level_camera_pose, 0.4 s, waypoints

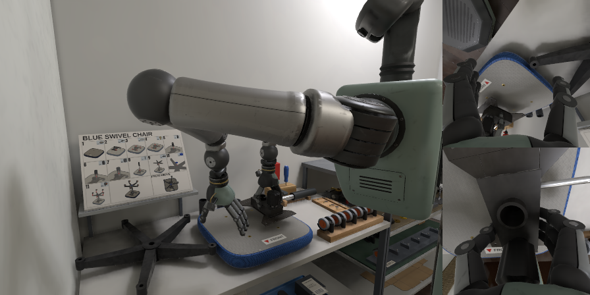R 200 431 1009, -1 100 1, 89 1 45, 64, tips 0 -40 145, 23 41 147, 0 42 147, -23 43 147. L 0 381 738, 7 98 16, -92 0 39, 126, tips 0 76 145, 23 -74 147, 0 -74 147, -23 -74 147. Base. Camera 568, 0 17 99, 100 2 0
R550608502499600501589501545064t500500500i500500500m500500500r500500500 L500595435507598516408500539126t500500500i500500500m500500500r500500500 B500500500

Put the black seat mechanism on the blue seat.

R536612494500600500589500546049t500532491i500482497m500481497r500478497 B500500499
